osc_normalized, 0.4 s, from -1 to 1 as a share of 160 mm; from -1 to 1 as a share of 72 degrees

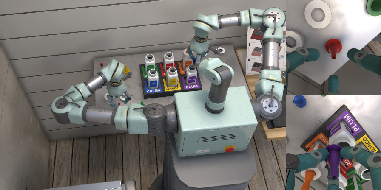R 441 -38 201, 5 1 -100, -32 95 -1, 21, tips 0 -17 146, 18 10 147, -15 9 147. L 329 358 79, 0 -1 -100, -30 -95 0, 48, tips 0 32 146, 27 -16 146, -27 -16 146. Base. Camera -661 318 1497, 58 -5 -81, -11 -99 -2

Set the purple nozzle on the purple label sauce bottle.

[-0.025, 0.061, -0.068, 0.000, 0.000, 0.000, 0.91, 0.000, 0.000, 0.000, 0.000, 0.000, 0.000, 0.000, 0.000, 0.000, 0.002, 0.000, -0.003, 0.000, 0.000, 0.000, 0.33, 0.000, 0.000, 0.000, 0.000, 0.000, 0.000, 0.000, 0.000, 0.000, 0.000, 0.000, 0.000]
